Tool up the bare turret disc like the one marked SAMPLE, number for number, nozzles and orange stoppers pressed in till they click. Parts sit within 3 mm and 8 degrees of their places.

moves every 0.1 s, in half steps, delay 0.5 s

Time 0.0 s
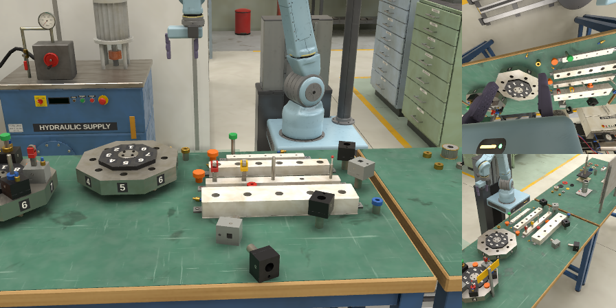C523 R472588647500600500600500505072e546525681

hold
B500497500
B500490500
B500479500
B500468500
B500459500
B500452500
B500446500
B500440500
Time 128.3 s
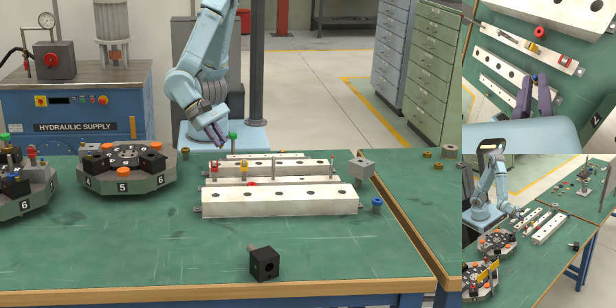C523 R488631573558568455427520435011e494536638

R409480466465500486500
R438500477475500491500
R463520486486500497500
R487524493494500499500
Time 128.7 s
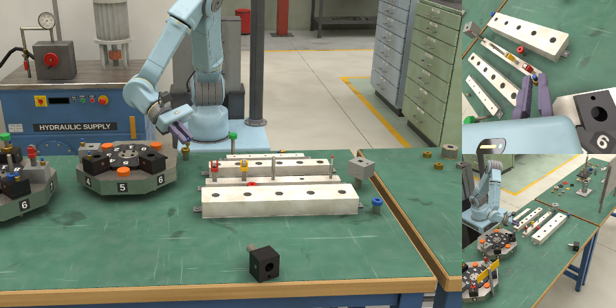C523 R468625565566548442431509429011e481539630

R496520498
hold
R500504502
hold
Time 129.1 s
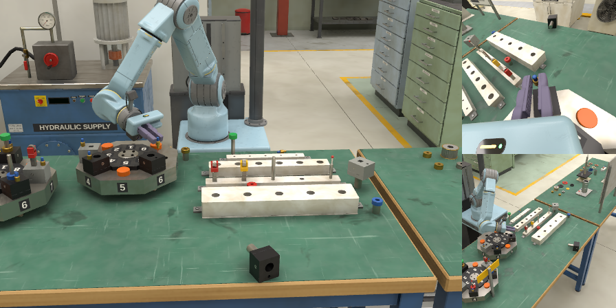C523 R451623559569529434431499427011e463547623

hold
hold
hold
hold
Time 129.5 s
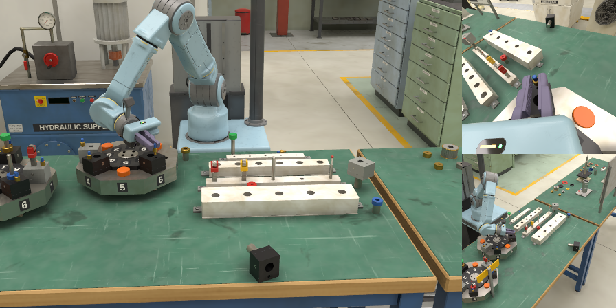C523 R450627559570528434431498427011e460550620

R502504500500500498500
R504508500502500498500
R504510500502500498500
R502508500
R500510500
R500510500
R500508500
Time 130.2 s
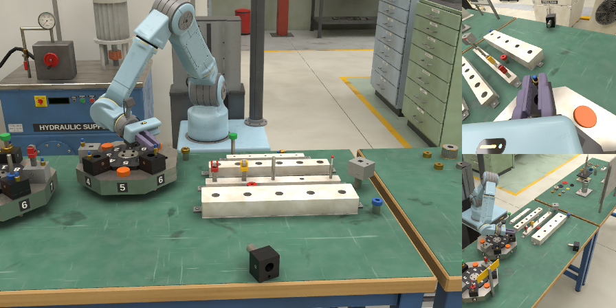C523 R450628559570528434431499427011e460550619

hold
hold
R500508500
hold
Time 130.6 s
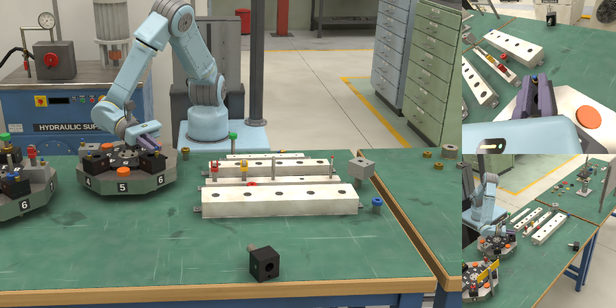C523 R451629559570527434431499427011e459551619

hold
hold
hold
R500498500
R500490500
R500488500
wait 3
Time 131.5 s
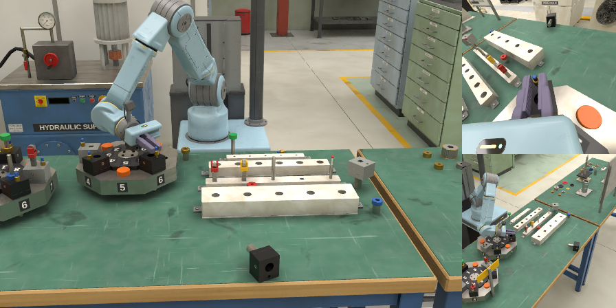C523 R451629559570527434431500427011e459551619

hold
R498504500496500496500
R498506502493500493500
R498506502493500493500
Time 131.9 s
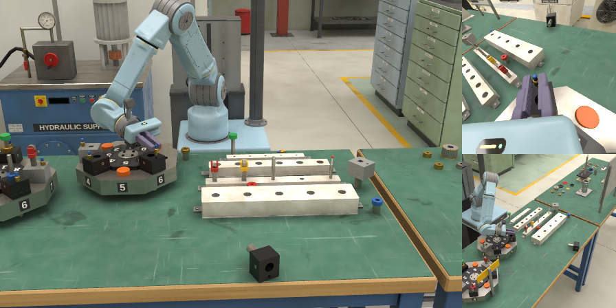C523 R451627559570528434431499427011e460550620

R500504500
R500508500500500500500
R500510500
hold
hold
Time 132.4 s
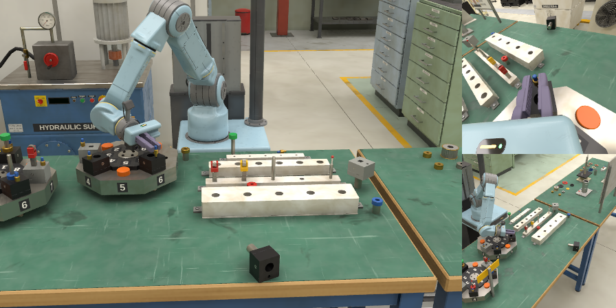C523 R450628559571523433431499427011e458551619

hold
R500506500
R500512500
R500516500
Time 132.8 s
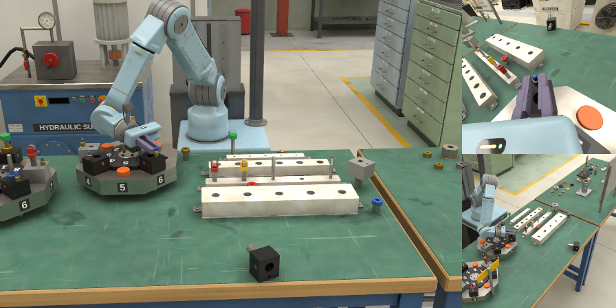C523 R450630559571522433431499427011e457552618

R500516498
R500516498
R500514498
R500516498
R500502498500500500500
R500500498502500502500
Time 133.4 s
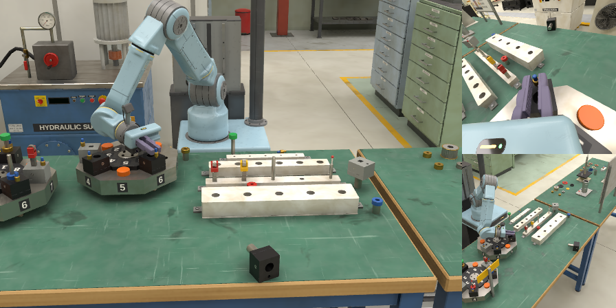C523 R450630559571521433431499427011e456553618

hold
hold
hold
hold
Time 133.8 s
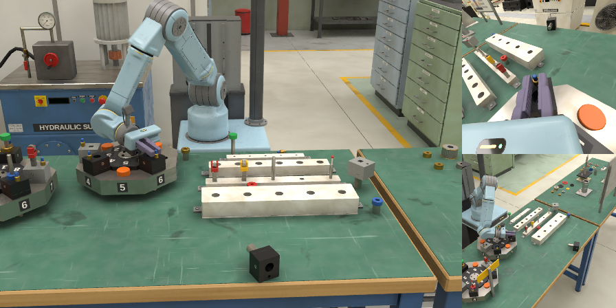C523 R450632559571520433431499427011e455554617

R500498500
hold
R500496500
hold
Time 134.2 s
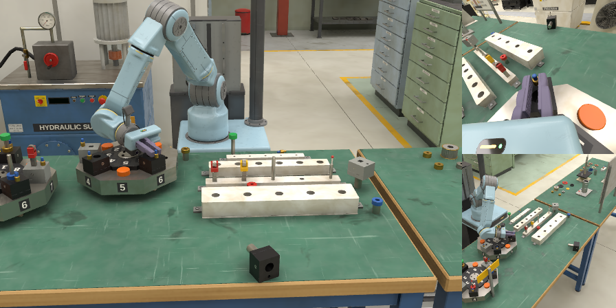C523 R450632559571522433431499427011e456554617

R500496500500500500500
hold
R500498500
R500500500
R500504500500500500510
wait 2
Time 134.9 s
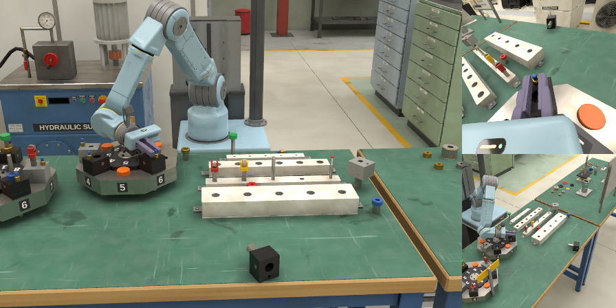C523 R450632559571522433431499427011e456554617

hold
hold
hold
R498500498
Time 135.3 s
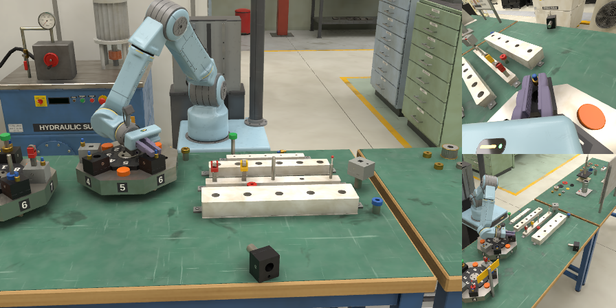C523 R450632559571522433431499427013e456554617

R496498496
R498480498
R504460500
R524448500499496506500
R550452499501490514540
R584474501502484522500
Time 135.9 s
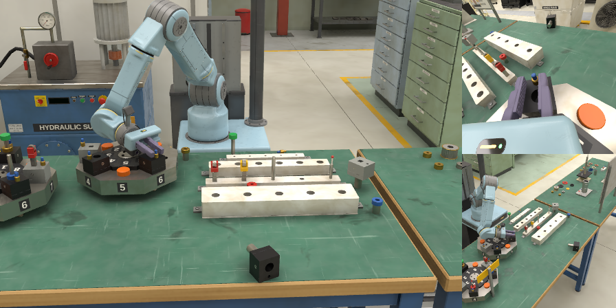C523 R450632559571522433431499427021e456554617

R611498499503480530500
R621510498503476532500
R621512500503476530500
R619512500503474530500e578486520
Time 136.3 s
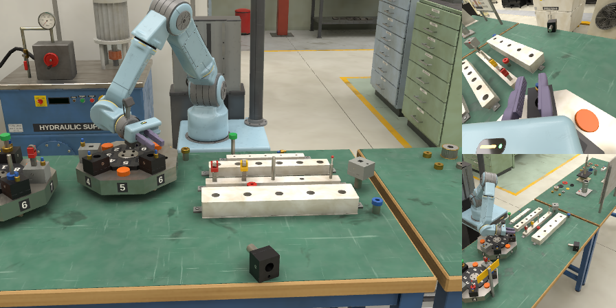C523 R453623558572525435433497426021e463547623

R621512500503472530500
R621512500505472529500
R616512502505470527500
R616512502503468524500
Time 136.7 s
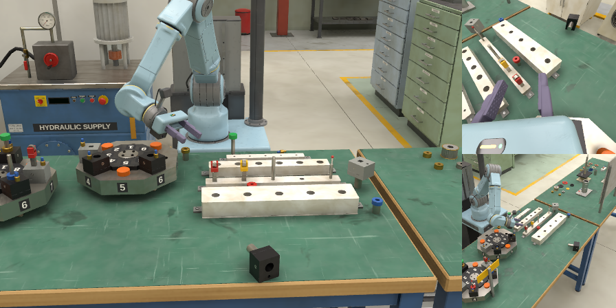C523 R474622558574540445446486417061e475542627

R621512500503468524500
R619510500503468524500e568516503
R619510500504466523500
R617510500504466521500
